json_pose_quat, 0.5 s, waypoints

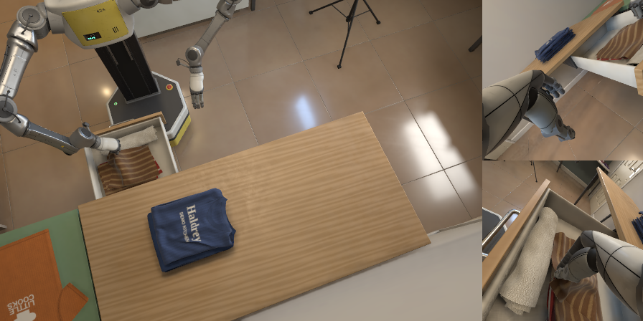R 497 -168 753, -3 -14 -99, 25 96 -14, 0, tips 17 39 136, 18 53 135, 7 49 68, -11 47 60. L 404 314 832, 17 -4 -98, -95 26 -17, 79, tips 11 -3 134, 25 -99 135, 7 -99 135, -11 -99 131. Base. Camera 1333 218 2459, -31 11 -94, 34 94 0
{"right": {"position": [0.497, -0.168, 0.753], "rotation": [0.008, -0.125, -0.990, 0.070], "gripper": 0.000, "thumb": [0.017, 0.039, 0.136], "index": [0.018, 0.053, 0.135], "middle": [0.007, 0.049, 0.068], "ring": [-0.011, 0.047, 0.060]}, "left": {"position": [0.404, 0.314, 0.832], "rotation": [0.054, -0.604, 0.792, -0.068], "gripper": 0.079, "thumb": [0.011, -0.003, 0.134], "index": [0.025, -0.099, 0.135], "middle": [0.007, -0.099, 0.135], "ring": [-0.011, -0.099, 0.131]}, "base": [0.000, 0.000, 0.000]}

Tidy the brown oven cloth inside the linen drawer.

{"right": {"position": [0.515, -0.155, 0.738], "rotation": [0.012, -0.168, -0.983, 0.070], "thumb": [0.019, 0.064, 0.128], "index": [0.022, 0.035, 0.127]}, "left": {"position": [0.403, 0.314, 0.832]}}
